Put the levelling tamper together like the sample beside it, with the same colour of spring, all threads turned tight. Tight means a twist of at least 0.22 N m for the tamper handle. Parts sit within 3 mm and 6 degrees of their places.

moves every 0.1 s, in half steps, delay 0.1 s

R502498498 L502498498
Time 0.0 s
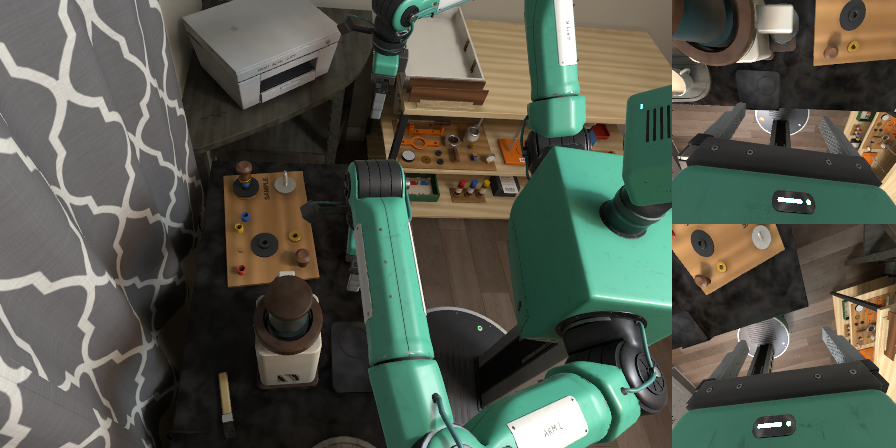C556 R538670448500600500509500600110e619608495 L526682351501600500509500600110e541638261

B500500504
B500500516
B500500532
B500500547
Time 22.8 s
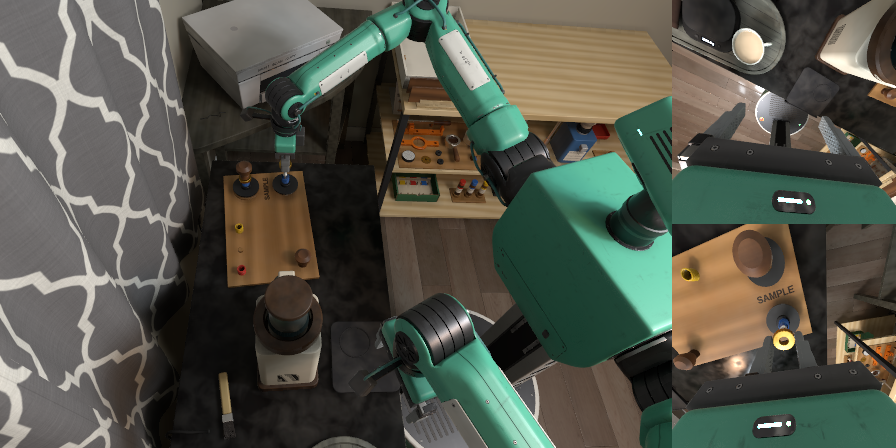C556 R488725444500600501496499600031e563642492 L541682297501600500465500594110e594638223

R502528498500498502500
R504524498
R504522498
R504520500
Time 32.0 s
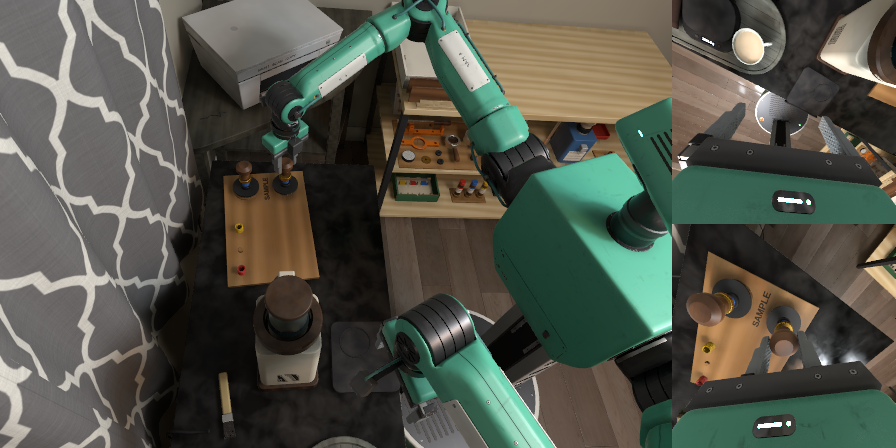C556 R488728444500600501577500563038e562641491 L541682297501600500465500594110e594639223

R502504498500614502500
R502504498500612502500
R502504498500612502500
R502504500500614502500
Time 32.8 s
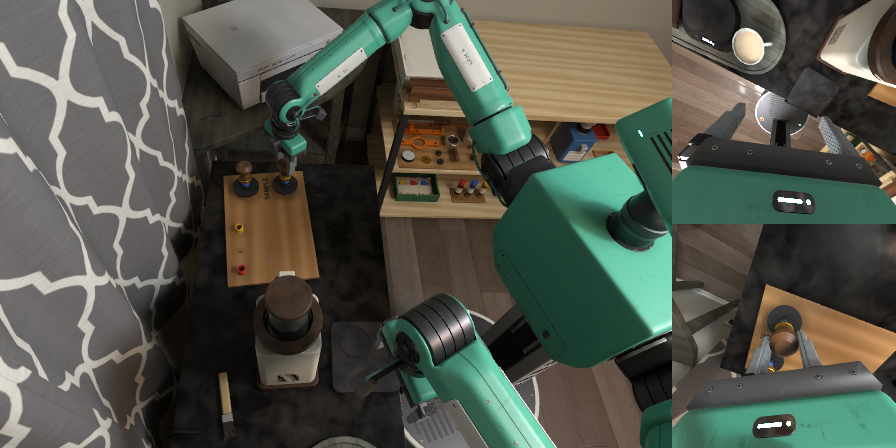C556 R488728444500600500555500417038e560629484 L541682297501600500465500594110e594639223

R502502500502614502500
R502502500500614502500
R502502500500614502500
R500502500500614500500e479456443
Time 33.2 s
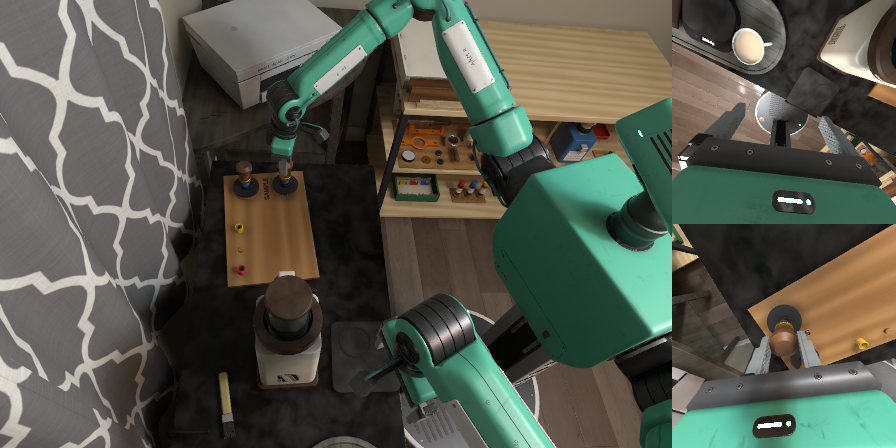C556 R488728444500600500475500403038e559621477 L541682297501600500465500594110e594639223

R500502500500612500500
R502502500500612502500e484476461
R504502500500614502500e492496490
R504502500500614502500e492502496
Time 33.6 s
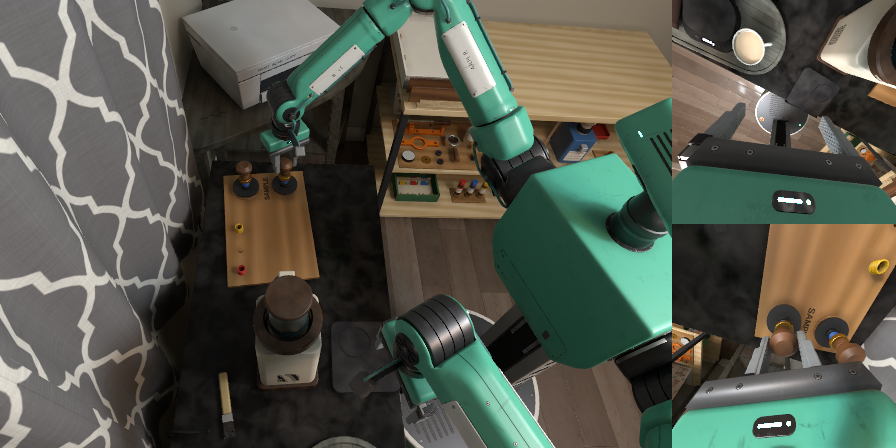C556 R488728444500600501411500454038e556613467 L541682297501600500465500594110e594638223

R504502500500614500500e494504498
R504502498500606502500e492500492
R502502498500566502500
hold
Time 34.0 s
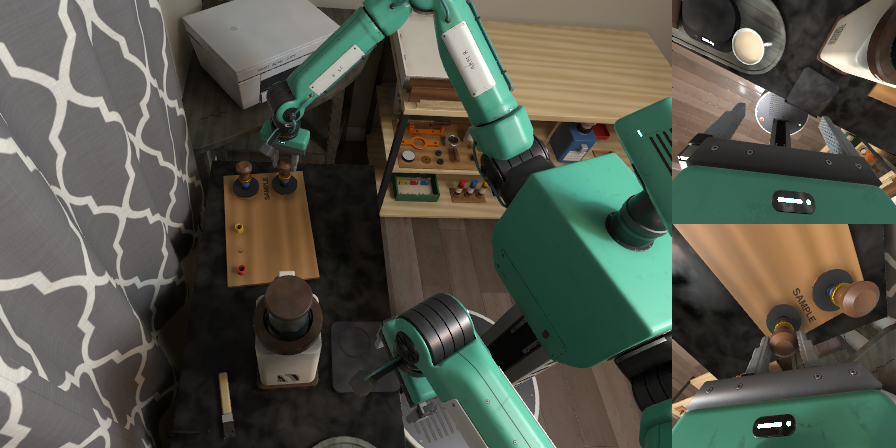C556 R488728444500600501404499529038e556613466 L541682297501600500465500594110e594638223

hold
R504502500500502502500
hold
hold
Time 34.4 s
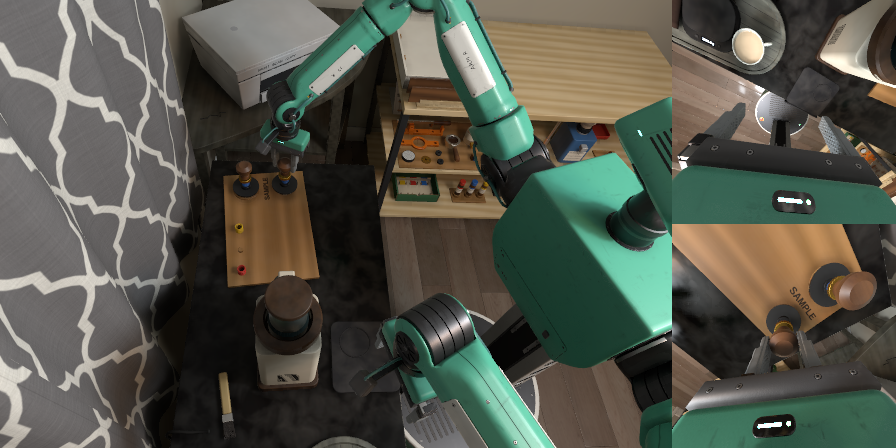C556 R488728444500600501406499533038e555612466 L541682297501600500465500594110e594638223

R502500498500484500515
R502498498500462500500
R504498500500430500500
R504496500500404500500
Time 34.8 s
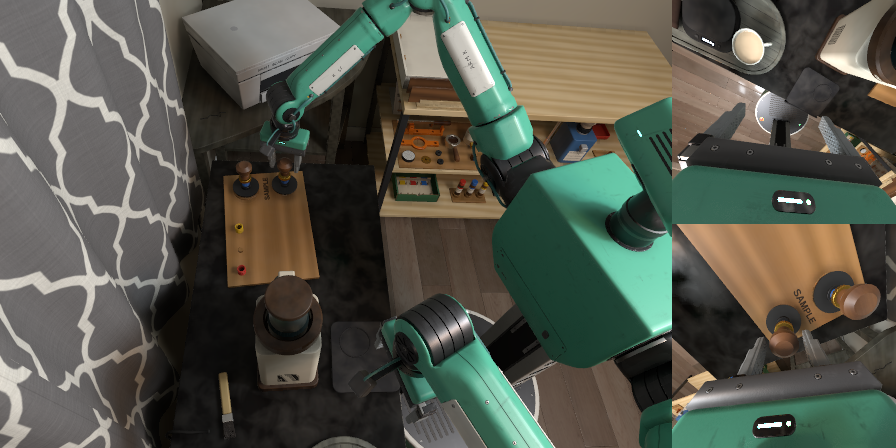C556 R488728444500600501401500514053e556613467 L541682297501600500465500594110e594638223

R504500500500392500500
R502504498500390500500
R502508498502388500500
R502508498502388500500
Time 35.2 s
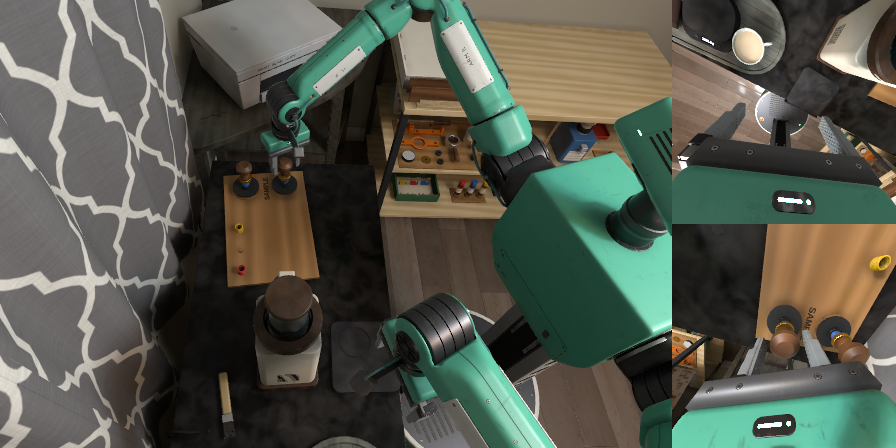C556 R488729444500600500421500438053e558622477 L541682297501600500465500594110e594638223

R504510498500388500500
R504512500500390498500
R504512500500390500500
R502514498500388500500
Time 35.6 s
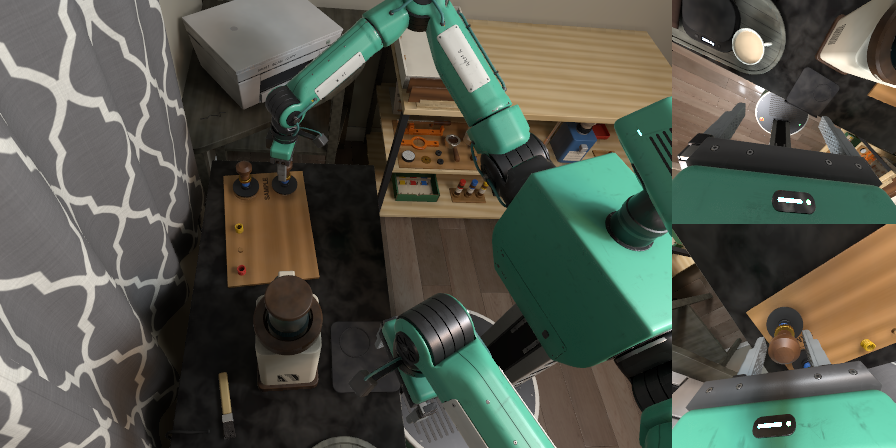C556 R488732444500600501493501400053e559631484 L541682297501600500465500594110e594638223

R502514498502388500500
R502516500502388500500
R504516500500388498500
R504514500500388498500
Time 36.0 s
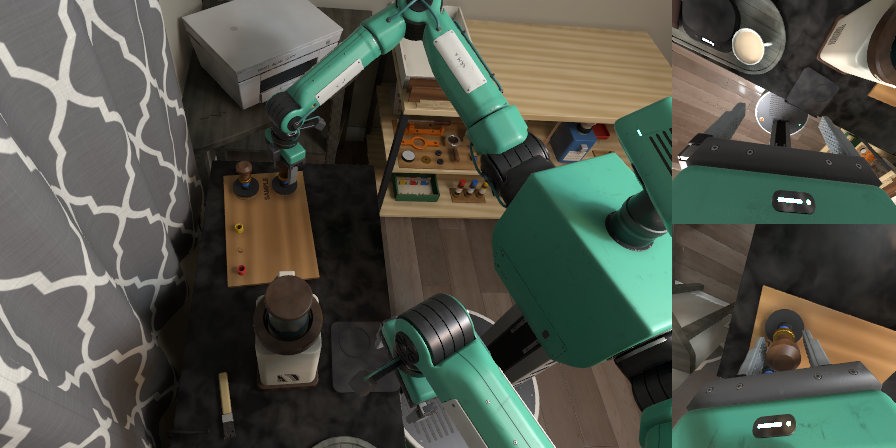C556 R488736444500600501570501428053e559639488 L541682297501600500465500594110e594638223

R504514498500390500500
R502514498500388500500
R504514500500388500500
R502512500500388500500
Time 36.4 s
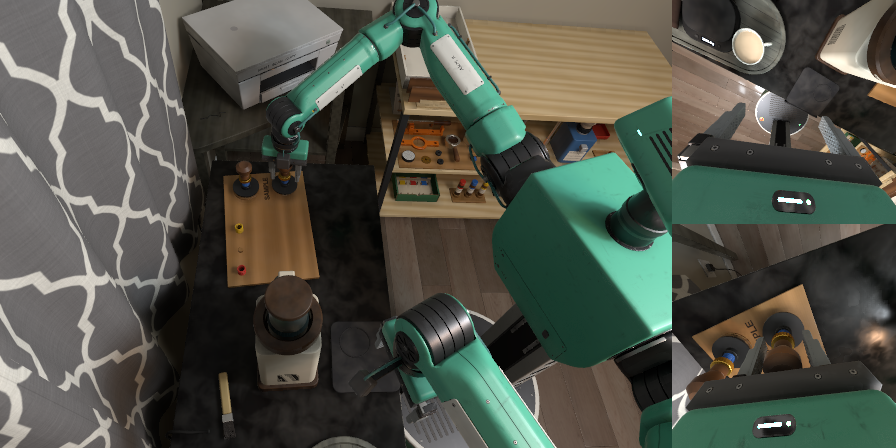C556 R488739444500600501600500503053e559645490 L541682297501600500465500594110e594638223

R504510498500388498500
R502508498502388500500
R502506500502390500500
R504504500500390500500
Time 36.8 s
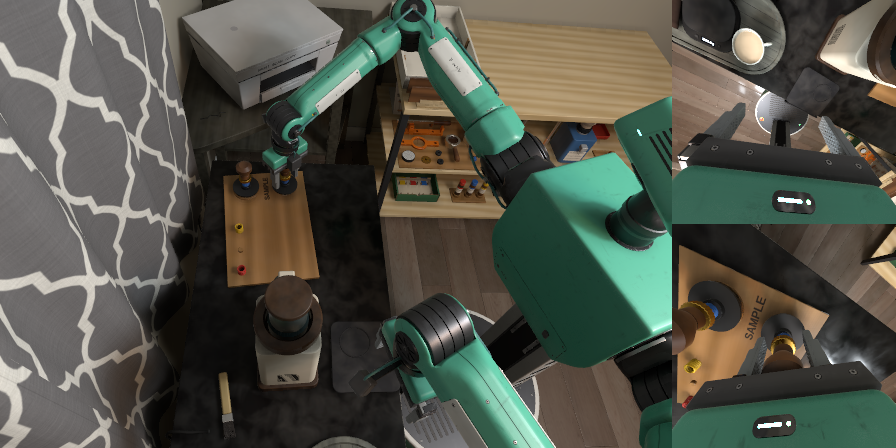C556 R488742444499600501565500576053e559648491 L541682297501600500465500594110e594638223

R504502500500388498500e496516502
R504502500500396498500
R502500498500434500500
R502496498
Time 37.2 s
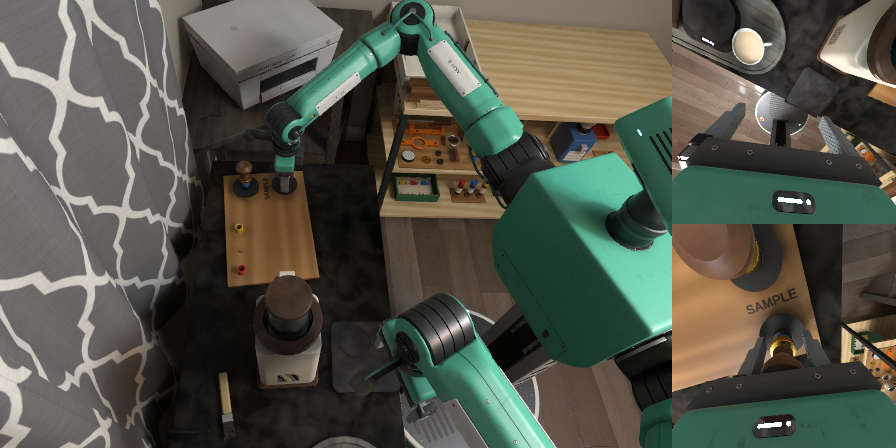C556 R488743444500600501493499600053e559652493 L541682297501600500465500594110e594638223

hold
hold
R502506500500516500475
R502512500500536500500
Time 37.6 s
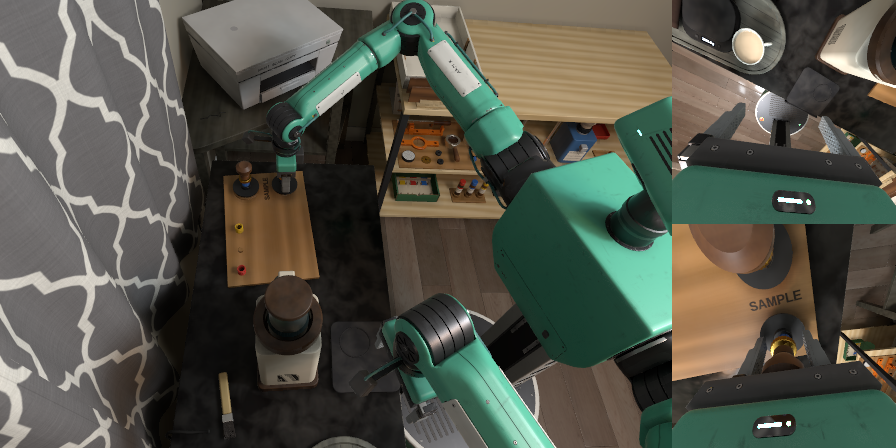C556 R488743444500600500490500600053e559652493 L541682297501600500465500594110e594638223

R504510500500568500500
R504510500500596500500
R504510500500610500500
R504510500500612500500e488492489
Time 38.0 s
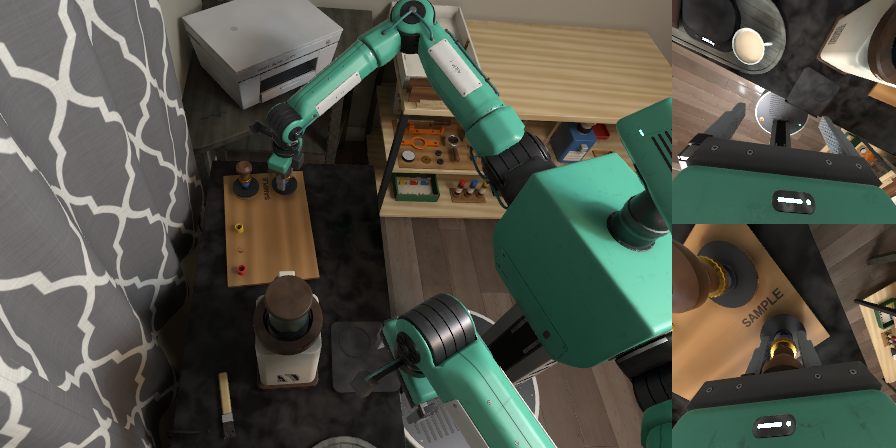C556 R488743444499600501544500590038e558650492 L541682297501600500465500594110e594638223

R504510500500612500500
R504510502500612502500
R504510502500614502500
R504510502500614502500
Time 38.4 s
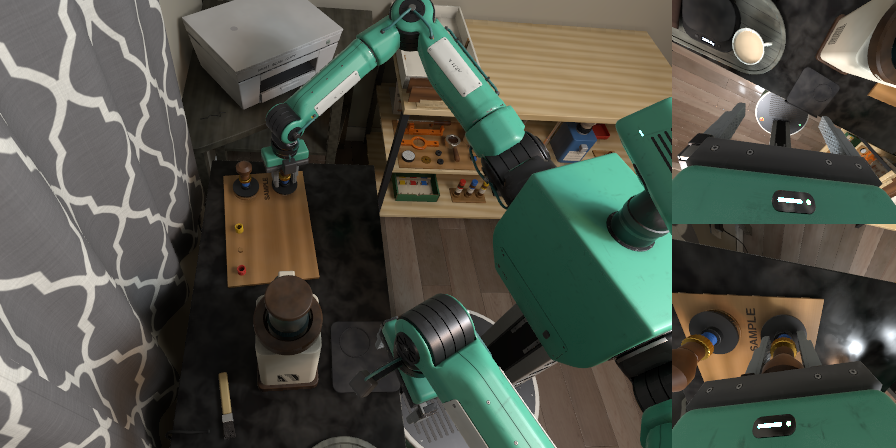C556 R488743444500600501596500528038e557648490 L541682297501600500465500594110e594638223

R504510502500612502500
R504510502500612502500
R504510502500612502500
R506508502500612502500e491486488
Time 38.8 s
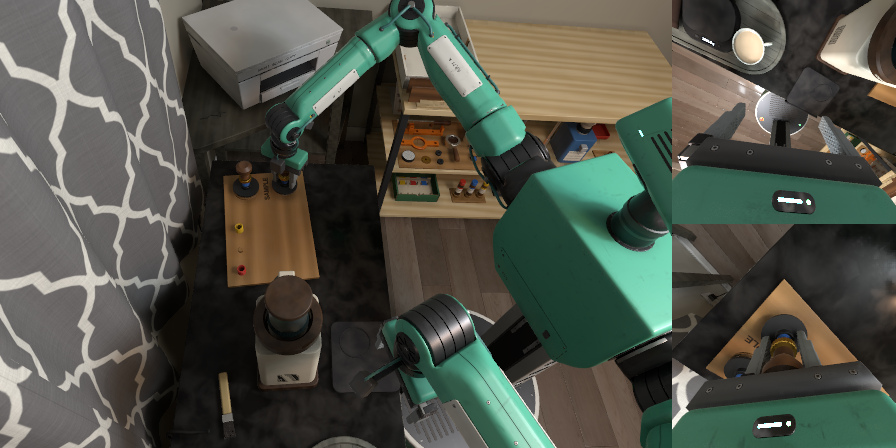C556 R487744444500600500585500448038e556644488 L541682297501600500465500594110e594638223

R506508502500612502500e491484486
R506508500500614502500e487480481
R506508500502614502500
R506508500500612500500
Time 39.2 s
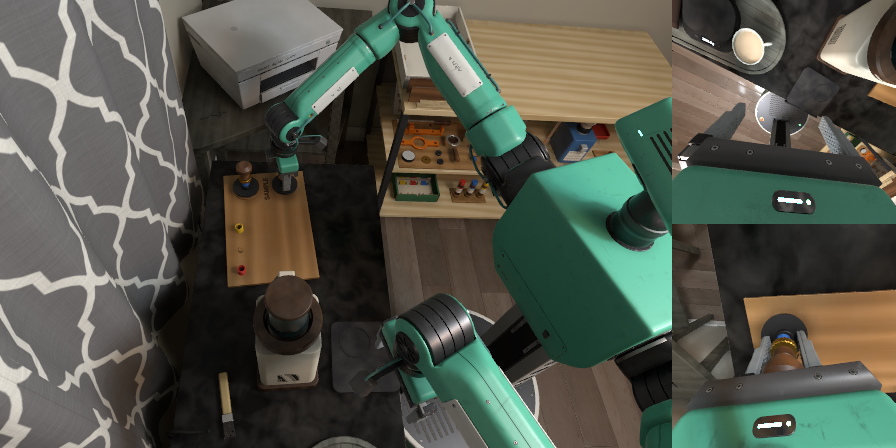C556 R487744444500600500519500402038e555639485 L541682297501600500465500594110e594638223

R508508500500612500500
R508508500502612502500
R506508498500612502500
R506508498500612500500
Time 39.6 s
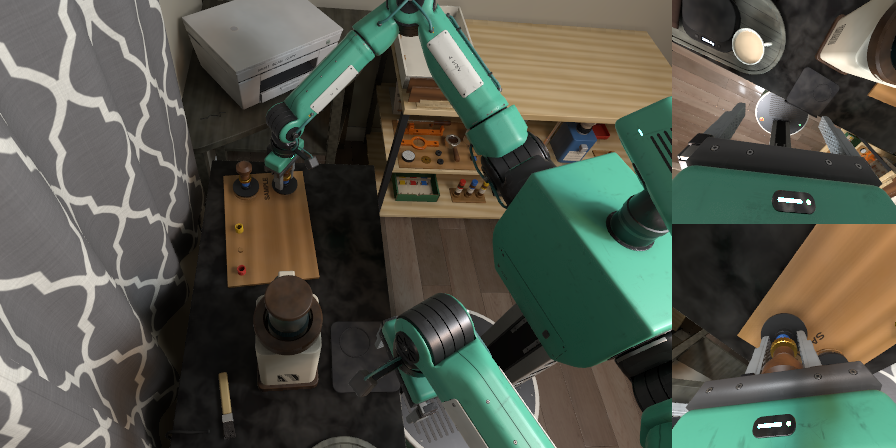C556 R487744444499600501441500419038e553633480 L541682297501600500465500594110e594638223

R506508498500612500500
R506508498500612502500
R504508498500612502500
R504508498500612502500
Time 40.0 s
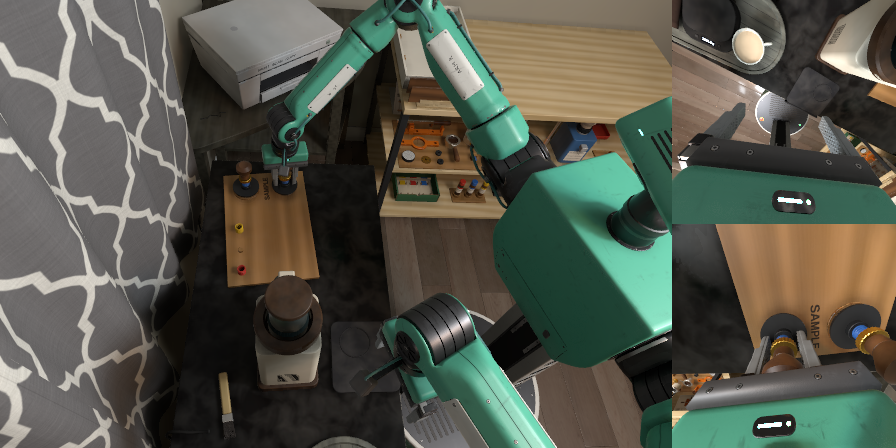C556 R488744444500600500401500489038e550625473 L541682297501600500465500594110e594638223

R504508498500612502500
R502508498502606502500
R502506500502568500500
hold
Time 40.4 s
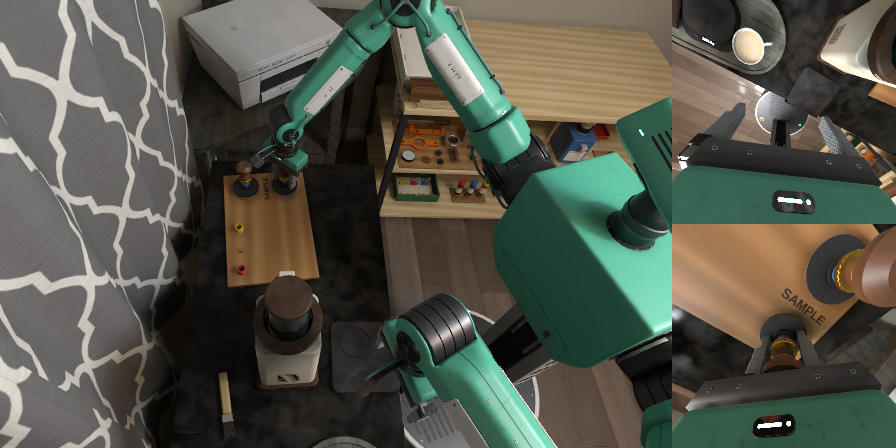C556 R488744444500600500421500561038e546618462 L541682297501600500465500594110e594638223

hold
hold
R502500500502486502516e500508508
R502494500502464500500
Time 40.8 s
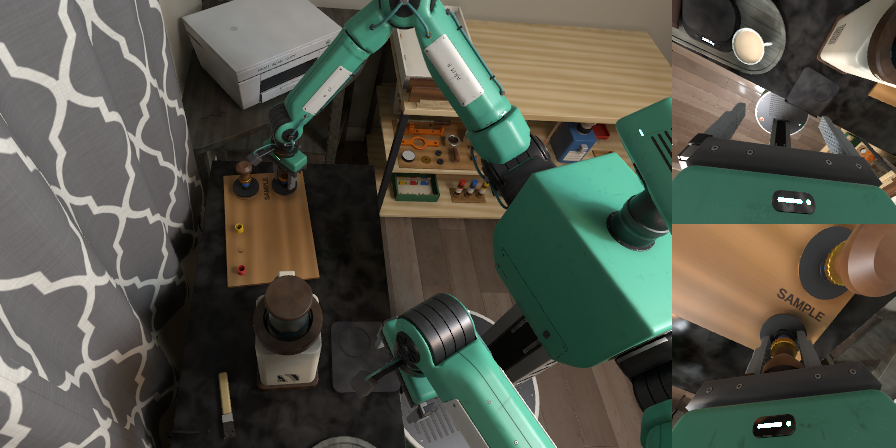C556 R488744444500600500423500564041e546617461 L541682297501600500465500594110e594638223

R504492500502432500500
R504492500502406500500
R504496500502394500500
R502498498500390500500
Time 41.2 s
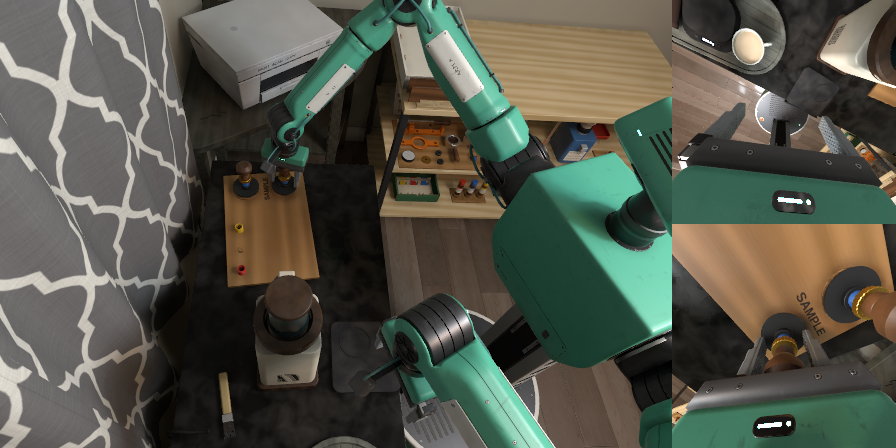C556 R488743444500600501401500513054e549621468 L541682297501600500465500594110e594638223

R502498498500390500500
R502498500502390500500
R504498500502390500500
R504498498500390498500
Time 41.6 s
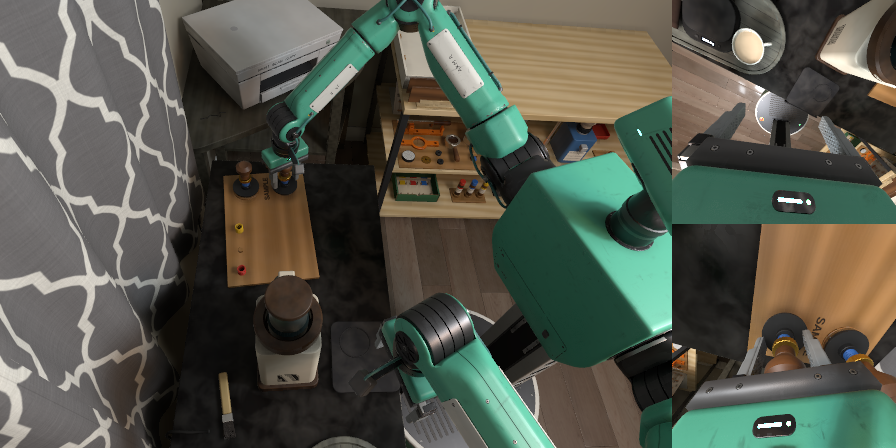C556 R488743444500600501423500436054e552628477 L541682297501600500465500594110e594638223

R502498498500390498500
R502498500500390500500
R504498500500392500500
R504498498500392500500
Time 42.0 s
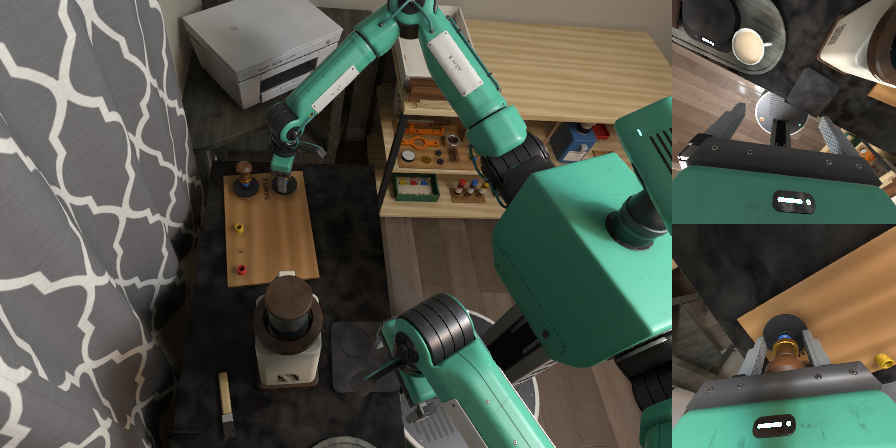C556 R488743444500600500495500400054e555636483 L541682297501600500465500594110e594638223

R504498498502390500500
R502498500502390500500
R502498500500390500500
R504498500500390498500
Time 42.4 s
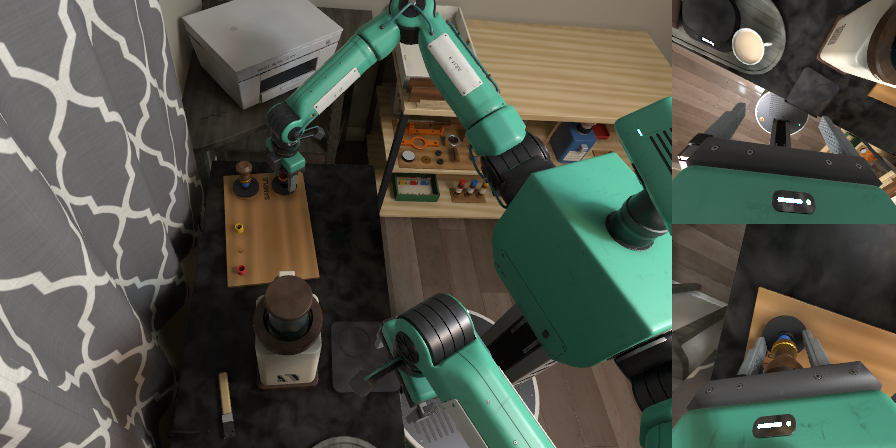C556 R488743444500600501569501428054e556641487 L541682297501600500465500594110e594638223

R504498498500390498500
R502500498500390500500
R502498498500390500500
R504498500502390500500
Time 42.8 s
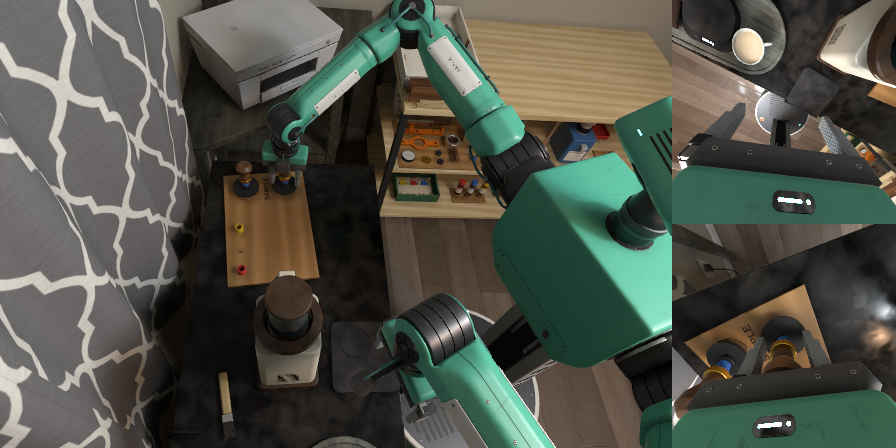C556 R488744444500600500600500502054e557646490 L541682297501600500465500594110e594638223

R504498500502390500500e498520504
R504498500500390498500
R502496500500390498500
R502498500500390500500
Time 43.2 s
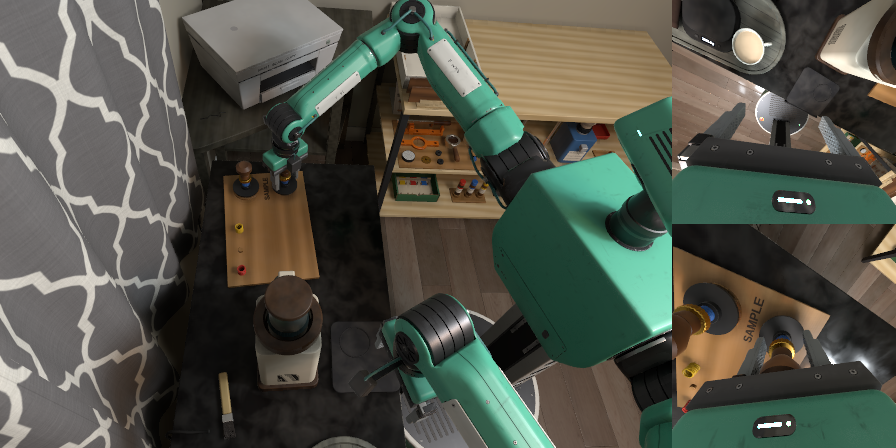C556 R488743444500600501566500575054e558650492 L541682297501600500465500594110e594639223

R502498498500390500500
R504496498502398500500
R504496498502436500500
hold
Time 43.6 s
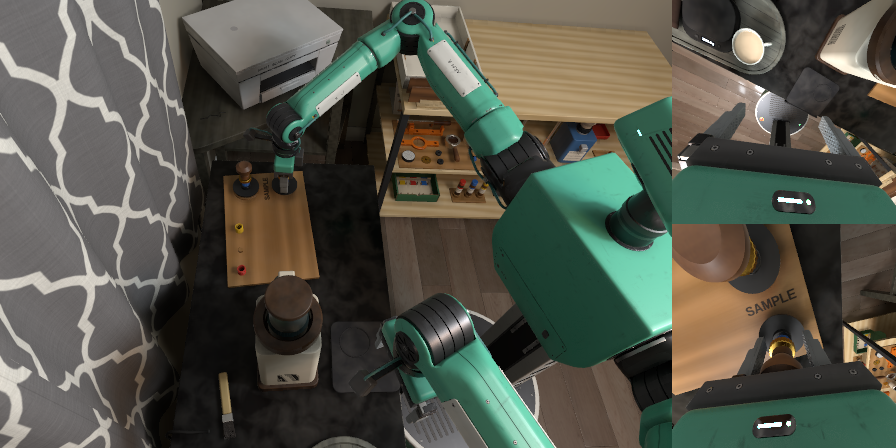C556 R488743444499600501497499600054e559652492 L541682297501600500465500594110e594638223

R502498500500496500500
hold
hold
R504504498500518500475
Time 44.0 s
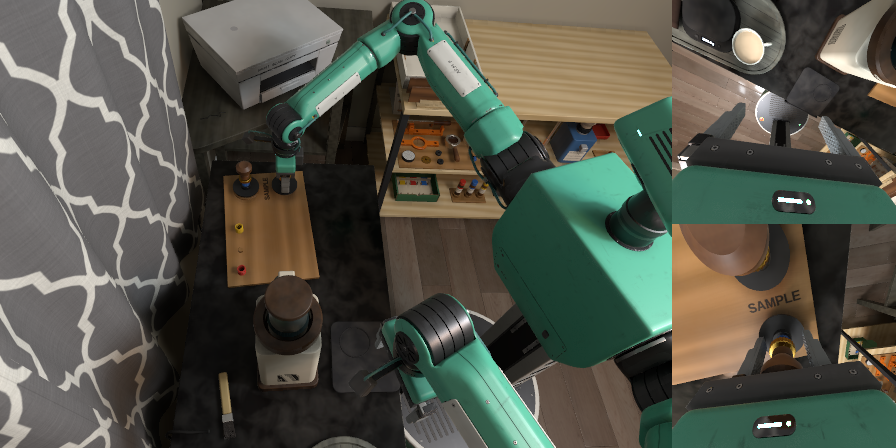C556 R488744444499600501492499600054e559652492 L541682297501600500465500594110e594638223

R504512498500538500500
R504512500500568500500e488498491
R504512502500596500500
R504512502500610500500
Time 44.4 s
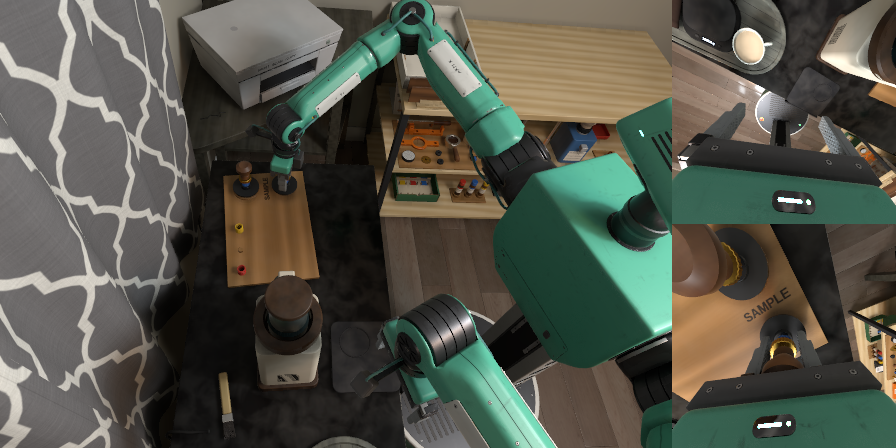C556 R488744444500600501529499596038e558651492 L541682297500600500465500594110e594638223

R504512502500612500500
R504512502500612502500
R504512504500612502500
R504512504500612502500e494492494
